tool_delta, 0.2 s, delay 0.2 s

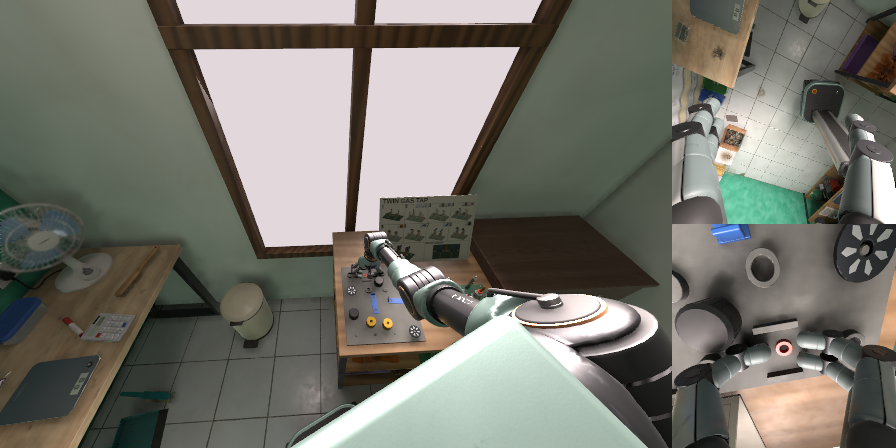R 127 853 512, -7 100 1, -100 -7 6, 23, tips 0 -21 129, 12 20 130, -12 20 131. L -553 340 26, 0 100 2, 90 -1 43, 126, tips 0 75 145, 12 -74 147, -12 -74 147. Base. Head -26 46. Camera 862, 0 72 70, 100 0 0

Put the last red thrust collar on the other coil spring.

R500500501500500500486t500506501i500492500m500492500 L501500500 B500500500
